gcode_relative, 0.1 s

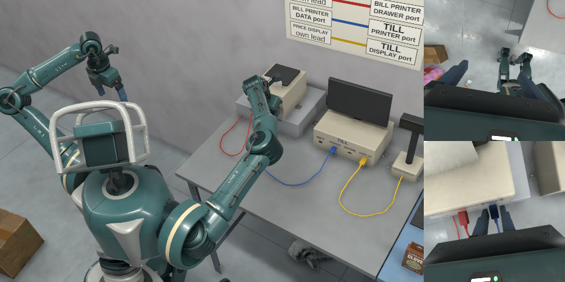R 672 -61 124, 45 0 -89, 0 -100 0, 25. L 281 308 344, 0 0 -100, 0 -100 0, 110. Base. Camera -314 -771 1197, 49 53 -70, 61 -77 -16

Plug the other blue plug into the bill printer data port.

T1 G91 G1 X0.0 Y0.0 Z0.0 A0.0 B0.0 C0.0 S28.9
